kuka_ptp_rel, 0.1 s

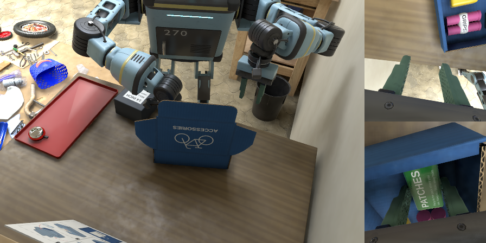R joints 123 17 -106 85 -79 67 -22, 543 -27 28, 2 17 -99, -100 6 -1, 44. L joints 123 41 -75 102 92 -104 34, 519 198 203, 14 -1 -99, -45 -89 -5, 44. Torso joints 401. Base. Camera 1291 -36 906, -68 2 -73, -2 100 5

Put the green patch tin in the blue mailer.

R: PTP_REL {A1 -0.01, A2 0.06, A3 0.01, A4 -0.01, A5 0.00, A6 -0.01, A7 -0.06}
R: GRIP(55.2)
